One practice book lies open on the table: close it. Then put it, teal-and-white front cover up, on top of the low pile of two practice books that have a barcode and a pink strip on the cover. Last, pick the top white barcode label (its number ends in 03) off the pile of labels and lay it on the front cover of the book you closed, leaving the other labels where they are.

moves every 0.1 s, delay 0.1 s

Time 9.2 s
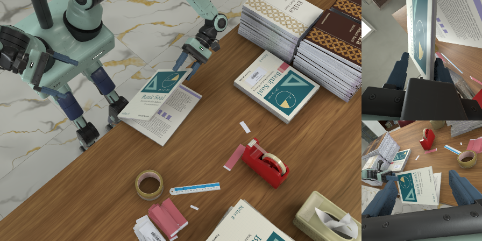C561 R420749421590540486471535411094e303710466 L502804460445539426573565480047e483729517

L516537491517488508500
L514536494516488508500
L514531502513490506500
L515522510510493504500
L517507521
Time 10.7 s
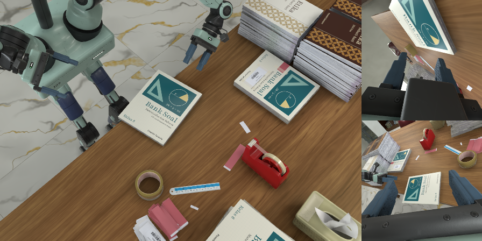C561 R420749421590540486471535411094e303710466 L511807476453553429579561494054e482726523

hold
hold
L499500502497502496500
L497499506493506491500
L495498511488511484500
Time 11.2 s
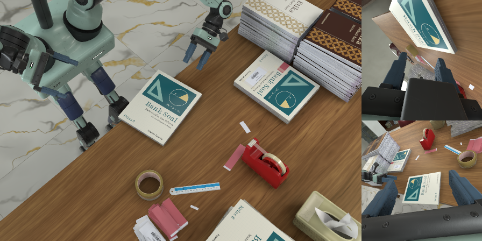C561 R420749421590540486471535411094e303710466 L511806476454553428582557489054e482726524

L494497515485514479500
L494497517482516476500
L492498517481518475500
L491499517480518474500
L490500515480517474500
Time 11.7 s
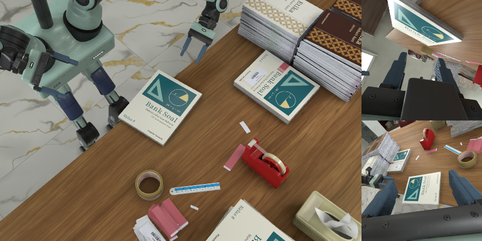C561 R420749421590540486471535411094e303710466 L508805484454549426588517456054e481724530

L489503513479515474500
L488505511478515475500
L487507511477515475500e505506508
L486507510477514475500
L485509509476513475500
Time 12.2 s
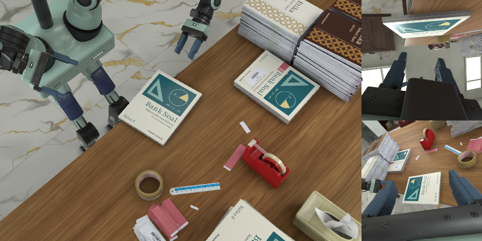C561 R420749421590540486471535411094e303710466 L502807489455540421572464441054e482725535

L484510508476512475500
L483513507475511475500
L482514505474509475500
L480516504473508475500
L480516503473507475500
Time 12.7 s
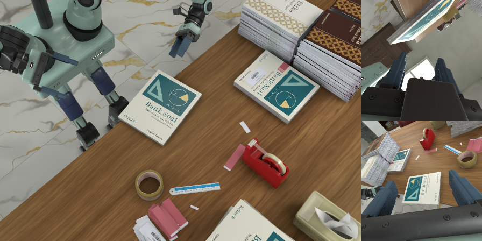C561 R420749421590540486471535411094e303710466 L494813492454524415539419456054e487732540

L481518502474506476500
L483521501475505478500
L486527498477504481500
L490532496480503484506
L493530494485502489500
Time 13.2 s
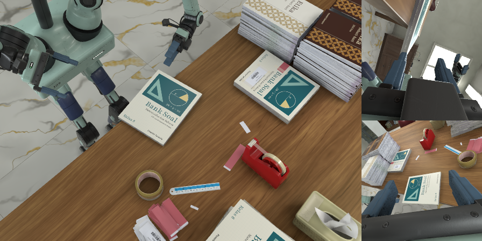C561 R420749421590540486471535411094e303710466 L487824492453506412506401490055e494749545

L496523495489501493500
L498513497
L499506499
hold
hold
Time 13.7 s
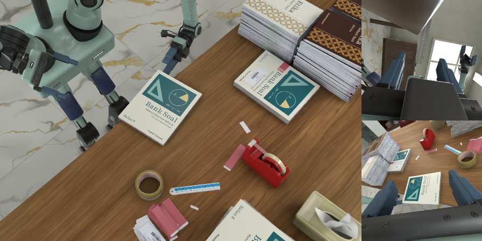C561 R420749421590540486471535411094e303710466 L486830491452500412500400500060e496758545

L500500500500500500500
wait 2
L498500496
L495500491
L491500484
L489500479500500500497e501497487
L487500475
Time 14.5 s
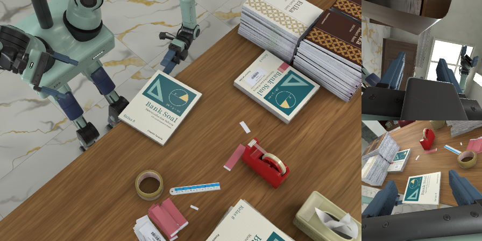C561 R420749421590540486471535411094e303710466 L483831486452500412500400500057e496757543

L486500475
L489500480
R501501499 L492500486500500500493
R504505493499501501500 L496500492
R507509487499502502500
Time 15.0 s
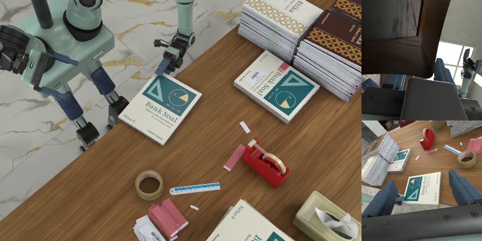C561 R420750421590541486470534411094e304709465 L478831477452500412500400500050e496757538

R507508488e511494492
Re510493502
R500501499500501500500e509492510
Re510490512
Re511490513
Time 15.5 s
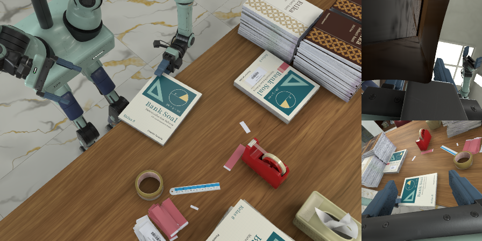C561 R421752418589542484468534411094e308706466 L478830477452500412500400500050e496757538

Re513490514
Re515490515
Re516489515
R502502497499500500500e518489511 L500500500500500500460
R510512483498503502500e521490488 L500500500500500500460
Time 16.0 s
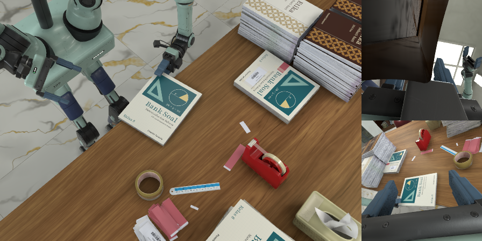C561 R422752417589542483468533411094e315701472 L478830477452500412500400500038e496757538

R519523468497506504500e524492463 L500500500500500500462
R525531458497508505500e529494448
R526535454496508506500e539494451
R525536454496509507500e549494458 L501493500499500500500
R525535454495509507500 L503486501498499501500
